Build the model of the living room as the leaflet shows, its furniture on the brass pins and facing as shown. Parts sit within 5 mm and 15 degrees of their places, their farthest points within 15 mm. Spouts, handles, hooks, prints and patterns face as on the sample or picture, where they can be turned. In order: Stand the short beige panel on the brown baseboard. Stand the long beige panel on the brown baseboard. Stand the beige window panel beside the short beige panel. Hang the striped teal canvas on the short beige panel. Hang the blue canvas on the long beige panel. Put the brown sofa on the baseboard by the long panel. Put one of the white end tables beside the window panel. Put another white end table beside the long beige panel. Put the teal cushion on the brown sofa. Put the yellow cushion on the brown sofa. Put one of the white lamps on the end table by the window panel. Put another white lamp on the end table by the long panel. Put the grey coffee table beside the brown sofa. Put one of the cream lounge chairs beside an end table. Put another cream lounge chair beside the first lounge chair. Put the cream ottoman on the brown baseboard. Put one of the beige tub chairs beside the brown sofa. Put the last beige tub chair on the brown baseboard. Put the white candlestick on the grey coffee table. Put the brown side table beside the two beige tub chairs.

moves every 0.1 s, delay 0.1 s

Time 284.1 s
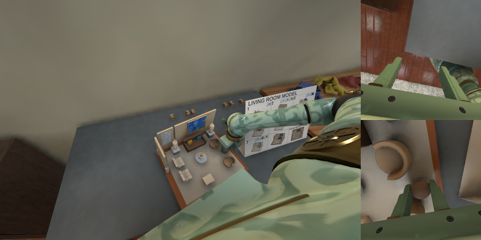C549 R557653333500600500588500547044e611555309 L390585254500600500595500532070e371555188 E470549

hold
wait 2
R500492500
R500483500
R497475501500499500500
R493470501499498500509
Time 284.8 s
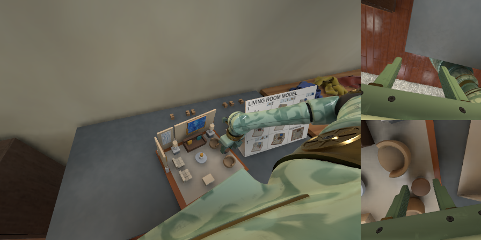C549 R557649332500600500588500547044e612553308 L390585254500600500595500532070e371555188 E470549

R484463503499495500500
R476459505500493500517
R469457506500492500500
R465459506500491500503
R464463506500491500500
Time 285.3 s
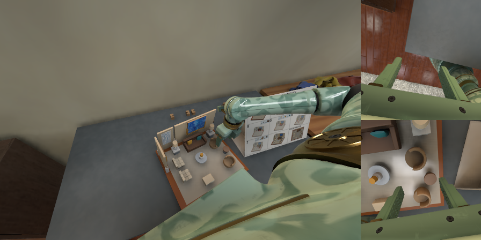C549 R546628335500600500582500557070e610551311 L390585254500600500595500532070e371555188 E470549

R466468506499492500500
R473476505499494500500
R481483503500496500500
R490491501
R497497500500499500500
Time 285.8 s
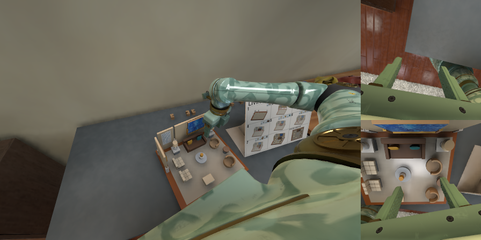C549 R533615337500600500576500565070e603556317 L390585254500600500595500532070e371555188 E470549

hold
hold
hold
hold
hold
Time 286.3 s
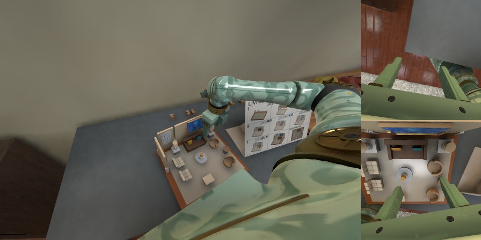C549 R532615337500600500575500566070e602556318 L390585254500600500595500532070e371555188 E470549

hold
hold
hold
hold
hold
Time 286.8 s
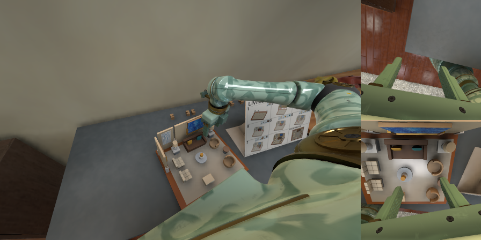C549 R532615337500600500575500566070e602556318 L390585254500600500595500532070e371555188 E470549

done
